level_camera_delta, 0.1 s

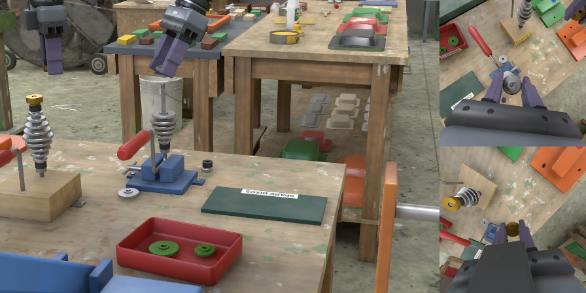R -333 281 1289, 0 100 0, -47 0 88, 27. L -113 279 1272, -43 87 -25, -50 0 87, 40. Base. Camera 513, 0 33 94, 100 0 0

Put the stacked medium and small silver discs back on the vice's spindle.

R500500500500500500473 L497506489500500500490 B500500500
